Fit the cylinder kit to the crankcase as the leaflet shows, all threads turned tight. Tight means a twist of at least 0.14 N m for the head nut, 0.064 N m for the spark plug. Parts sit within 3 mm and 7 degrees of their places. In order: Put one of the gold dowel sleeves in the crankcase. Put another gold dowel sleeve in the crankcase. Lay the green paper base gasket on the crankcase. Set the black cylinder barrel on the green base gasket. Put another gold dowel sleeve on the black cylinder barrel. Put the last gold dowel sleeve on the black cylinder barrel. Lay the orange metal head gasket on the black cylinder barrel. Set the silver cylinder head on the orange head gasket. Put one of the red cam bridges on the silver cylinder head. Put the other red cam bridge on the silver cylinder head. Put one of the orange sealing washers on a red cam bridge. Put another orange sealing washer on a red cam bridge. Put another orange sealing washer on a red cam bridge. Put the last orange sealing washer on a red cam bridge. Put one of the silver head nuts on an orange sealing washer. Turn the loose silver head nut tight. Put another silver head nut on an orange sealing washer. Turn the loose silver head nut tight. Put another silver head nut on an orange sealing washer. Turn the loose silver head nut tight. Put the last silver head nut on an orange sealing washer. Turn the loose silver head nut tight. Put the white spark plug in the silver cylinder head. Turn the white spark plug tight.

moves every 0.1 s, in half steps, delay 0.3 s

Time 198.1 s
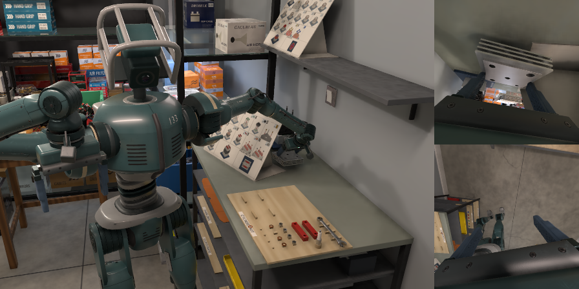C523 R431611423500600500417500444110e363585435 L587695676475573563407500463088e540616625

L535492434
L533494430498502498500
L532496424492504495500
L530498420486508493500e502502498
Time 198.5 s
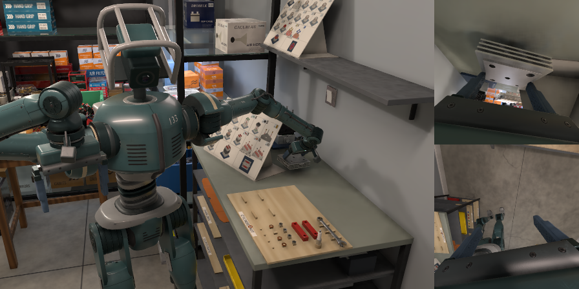C523 R431611423500600500417500444110e363585435 L595695663475572565407501463088e546616621

L528496418482508493500e494506504
L526494418479508492500
L524492418475508492500
L524490416471506492500
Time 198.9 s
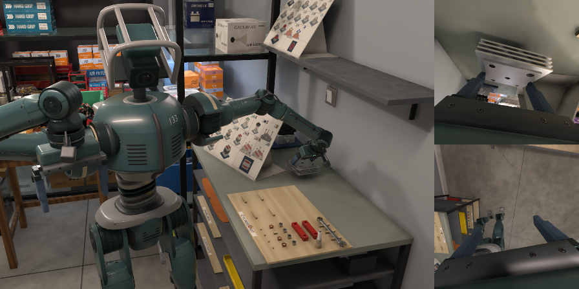C523 R431611423500600500417500444110e363585435 L602695647481578560406502467088e547616619

L524488414469504492500
L526488416467504492500
L524488420465504489500
L522488425465504489500e494514506
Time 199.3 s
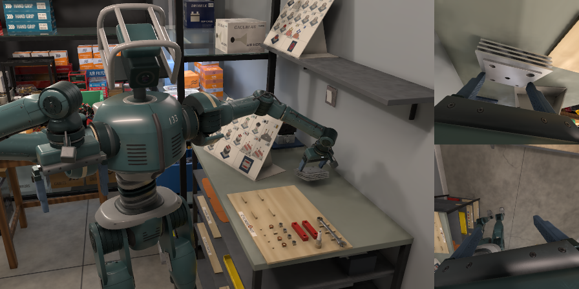C523 R431611423500600500417500444110e363585435 L607694629488589544404502471088e547616620

L521488431465504491500e490516505
L519490437463504491500
L516490447463504491500
L513490455465502491500
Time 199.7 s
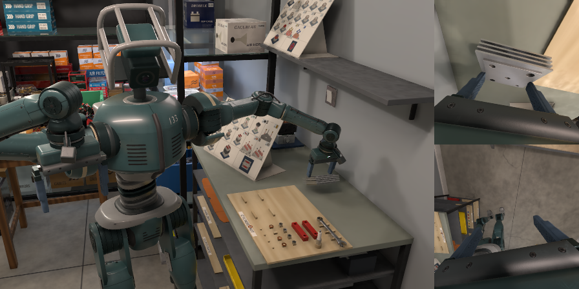C523 R431611423500600500417500444110e363585435 L613693613496598520404501474088e546619621

L510490467473502492500
L508490477480502495500
L503492486488500497500
hold
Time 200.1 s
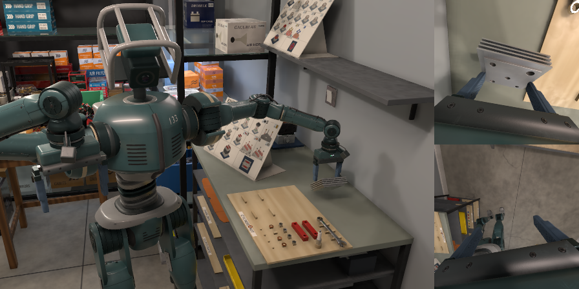C523 R431611423500600500417500444110e363585435 L616692602502600494403500476088e544621622

hold
hold
hold
hold
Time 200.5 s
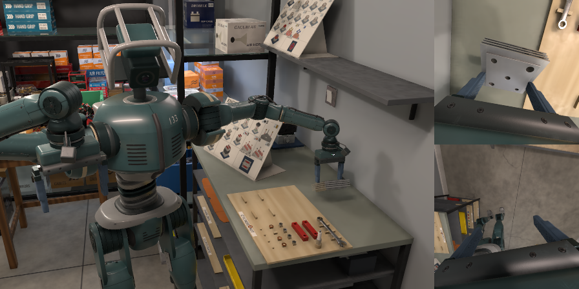C523 R431611423500600500417500444110e363585435 L617692600504599487403501476088e543622622

hold
L498494498
hold
hold
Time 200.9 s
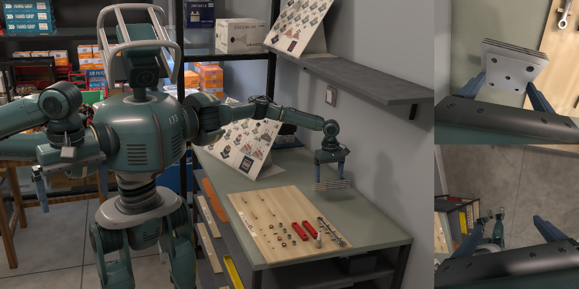C523 R431611423500600500417500444110e363585435 L617692600504599487403501476088e543622622

hold
L501498490506500500500
L506502478516500503500
L508506467526502504500
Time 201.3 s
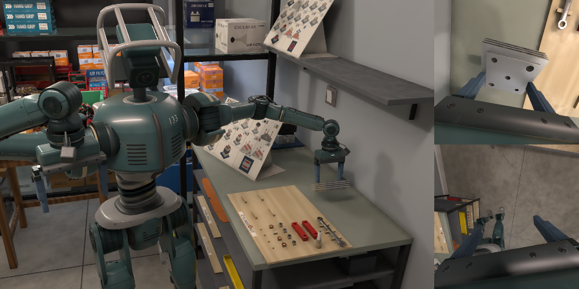C523 R431611423500600500417500444110e363585435 L617692599504599487403501476088e543622622

L511518465536500507500
L510518471530500506500
hold
hold
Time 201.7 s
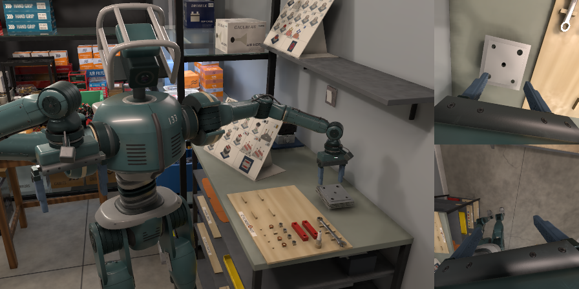C523 R430611423500600500417500444110e362585435 L618693594502600501403502477076e551618615

hold
hold
hold
L502504498492498497534
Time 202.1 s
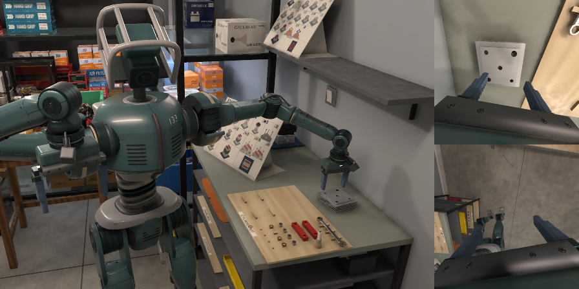C523 R430611423500600500417500444110e363585435 L619695592499599511403502477076e554617612

L504508498484496495500
L508510501477492492500
L512512497471492492500
L512514497467490490500
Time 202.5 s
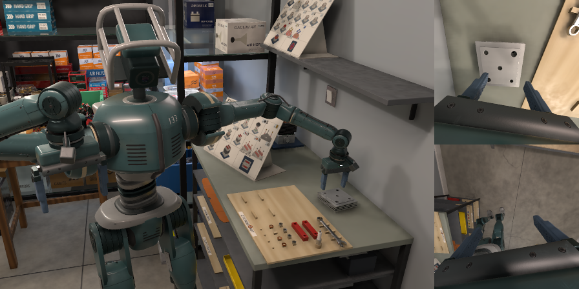C523 R431611423500600501417500444110e363585435 L619695591500600507403502476081e553617614

L512514497467490490500
L510512499467490490500
L512510497469490490500
L512510499469492490500e479532512
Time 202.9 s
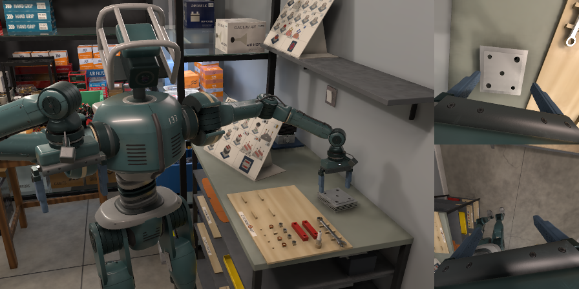C523 R431611423500600500417500444110e363585435 L621698591507599485405502469110e549620617

L510510499471492490500
L508508499477492492500
L506506498482494495500
hold
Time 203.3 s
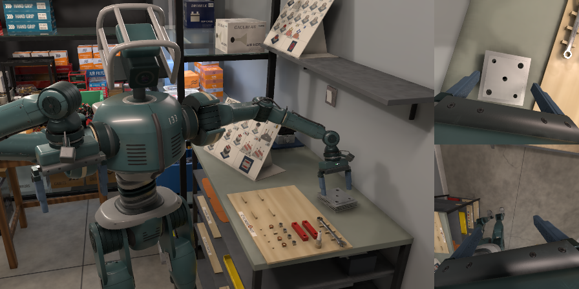C523 R431611423500600501417500444110e363585435 L624701590516592463407501462110e545626620

hold
hold
hold
hold
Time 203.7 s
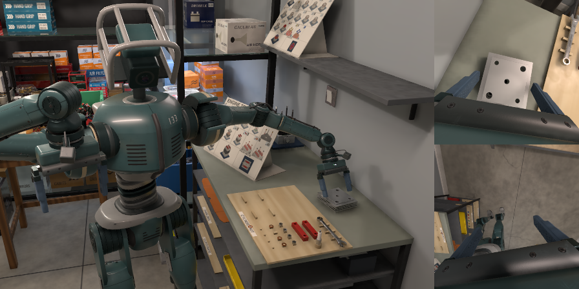C523 R431611423500600500417500444110e363585435 L625702590521587455409500459110e544629620

hold
hold
hold
hold
L502500502
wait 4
L500502496498502500500
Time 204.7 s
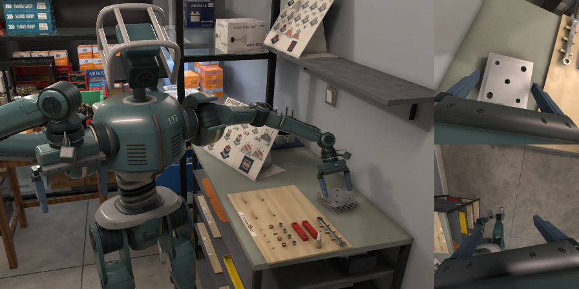C523 R431611423500600500417500444110e363585435 L625702590520587455409500459110e544629620

L500504494
L500504496
L500504496
L500506498
L500508500
L500508502
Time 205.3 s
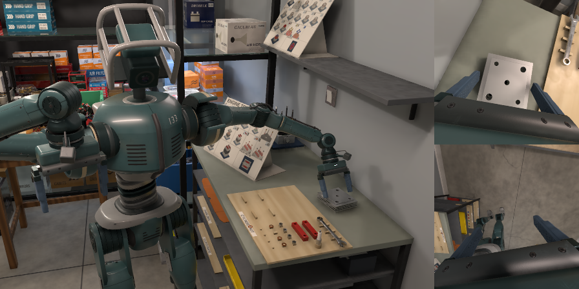C523 R431611423500600500417500444110e363585435 L625703589520586454408500460110e544629620

L500500500
hold
hold
hold
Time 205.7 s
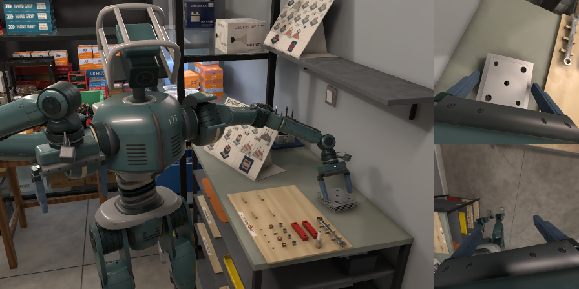C523 R430611423500600500417500444110e363585435 L625704589520586453408499460110e545629619

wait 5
L498498500
hold
hold
hold
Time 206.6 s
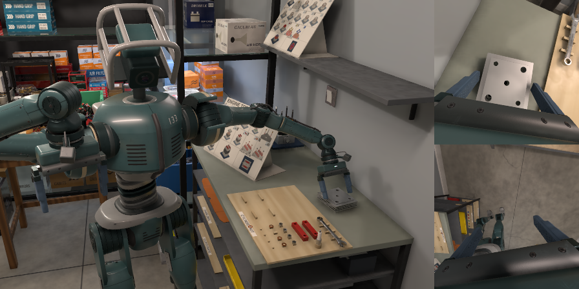C523 R431611423500600500417500444110e363585435 L625704589520586454408500460110e544629620

L500502498
L500504498
L500504500502500498500
L500506500
L500506500500500500500
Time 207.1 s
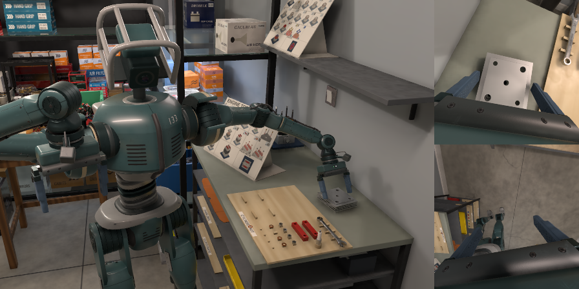C523 R431611423500600500417500444110e363585435 L625704589520586454408500460110e544629620

L502506500
L500506500
L500506500
L500508500
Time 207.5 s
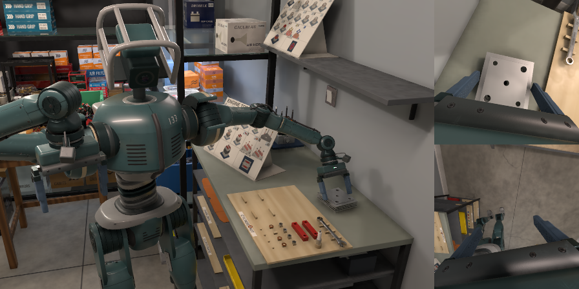C523 R431611423500600500417500444110e363585435 L625705589520587454408500460110e544630619

L500508502
L500510502
L500510500
L500510500
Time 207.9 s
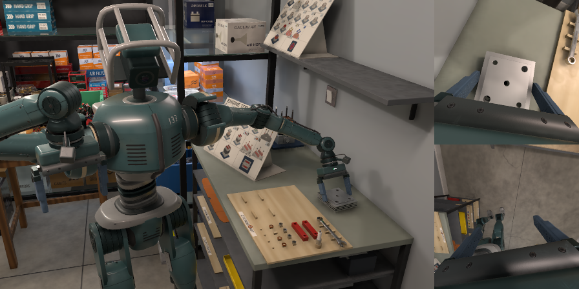C523 R431611423500600500417500444110e363585435 L625707589520587454408500460110e545630619

L502508500
L502508500
L500510500
hold
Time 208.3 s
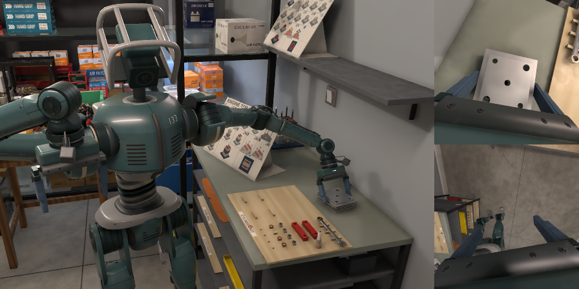C523 R431611423500600500417500444110e363585435 L625709589520587454408500460110e545631618

L500504500
hold
hold
L500500500500500500460
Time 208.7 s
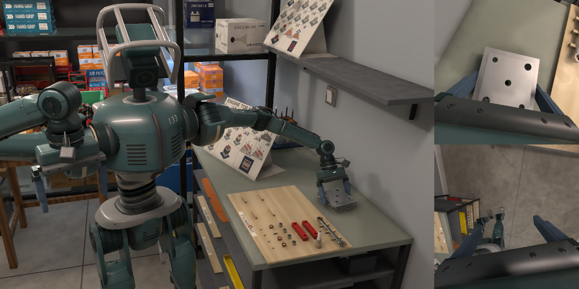C523 R431611423500600500417500444110e363585435 L625710589520587454408500460110e546632618

L500500500500500500460
L500500500500500500460
L502500500500500500490
L500500500500500500490
L500492500502500500490
L498480500506500502500
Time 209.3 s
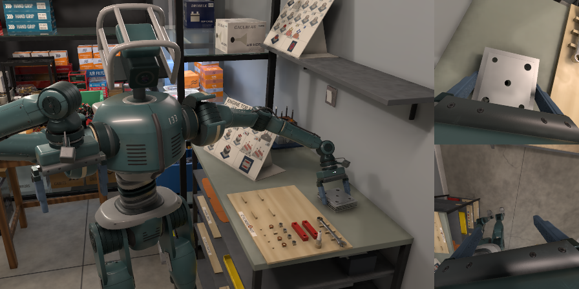C523 R430611423500600500417500444110e363585435 L625710589520587454408500460108e546632617

L496470500514502505500
L494468500523504510500
L492470501529506512500
L492474501531506512500
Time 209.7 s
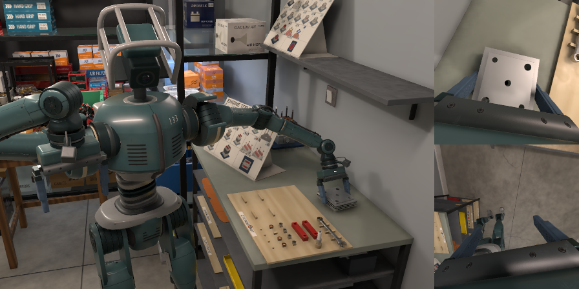C523 R431611423500600500417500444110e363585435 L624708589518589459408500460108e546629618

L492476503531504512500
L490478503533504512500
L490478503533506512500
L492480503533506512500
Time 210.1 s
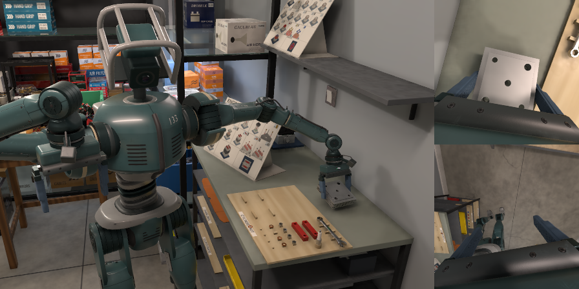C523 R431611423500600500417500444110e363585435 L623703590508598481407500464108e551621615

L492482503533506510500
L490484503533506510500
L490484503533506510500
L490484503533506510500
